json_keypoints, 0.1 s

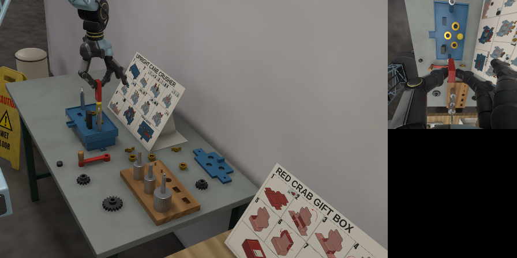R 612 473 283, 4 0 -100, 100 0 4, 10, tips 0 -20 175, 30 95 176, 0 14 177, -30 95 176. Base. Camera 86 -879 973, 51 69 -52, 83 -54 10
{"arm": {"points": [606.8, 473.5, 402.8, 597.0, 473.4, 282.3, 626.8, 473.4, 283.5], "thumb": [0.0, -19.6, 175.0], "index": [30.3, 95.0, 176.0], "middle": [0.0, 13.6, 176.7], "ring": [-30.3, 94.9, 175.9]}, "base": [0.0, 0.0, 0.000]}

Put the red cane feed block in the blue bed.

{"arm": {"points": [593.0, 528.3, 393.5, 588.3, 528.7, 273.2, 608.3, 528.7, 274.1], "thumb": [0.0, -4.4, 169.0], "index": [30.3, 95.1, 175.9], "middle": [0.0, -8.0, 166.2], "ring": [-30.3, 94.8, 176.0]}, "base": [0.1, 0.0, 0.000]}
